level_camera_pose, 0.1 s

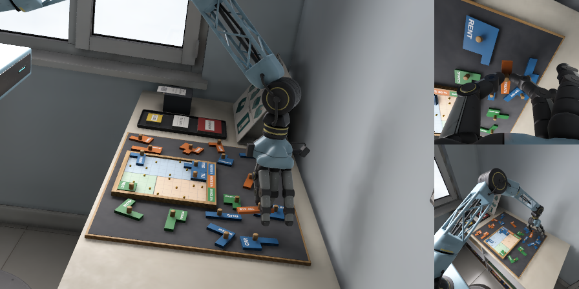R 214 618 1130, 2 100 -7, 23 -8 -97, 8, tips 0 -16 176, 30 107 170, 0 15 178, -30 108 170. Base. Camera 706, 6 39 92, 99 -15 0
R553654532502600493523492403008t500500500i500500500m500500500r500500500 B500500500

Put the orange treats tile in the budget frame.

R544654541503600494554493416000t500505498i500499501m500492497r500499501
